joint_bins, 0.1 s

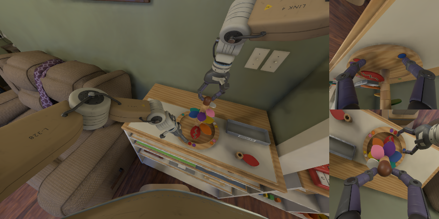R joints 122 10 -130 74 -66 38 63, 474 -204 280, 1 0 -100, 2 100 0, 28, tips 0 -22 145, 0 23 146. L joints 77 -10 -115 66 -35 -10 12, 419 -102 49, 23 -44 -87, 88 47 0, 87, tips 0 51 146, 0 -52 146. Torso joints 626. Base. Head 0 49. Camera 96 -1 633, 66 0 -75, 0 -100 0

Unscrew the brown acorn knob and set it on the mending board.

128 128 129 129 128 128 84 27 128 128 128 128 128 128 128 128 128 128 128 128 128 172 128 128 128 128 128 128 127 128 128 128 128 128
